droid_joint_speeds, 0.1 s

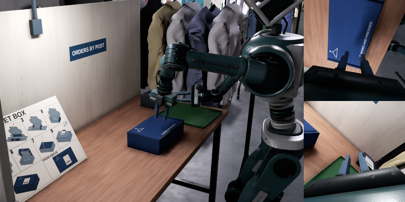R joints 33 65 -82 116 -51 -59 64, 482 -280 132, 99 2 -15, 13 -60 79, 24. L joints 101 18 -120 95 92 -59 -26, 478 55 145, 13 -3 -99, -97 19 -13, 34. Torso joints 440. Base. Camera 69 1440 738, 29 -90 -34, -95 -31 1

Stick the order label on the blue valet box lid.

[0.17, 0.19, -0.03, -0.50, -0.23, 0.66, 0.00, 0.78, -0.06, -0.13, 0.19, -0.92, 0.57, -0.47, -0.95, 0.89, -0.003, 0.000, 0.000, 0.00]
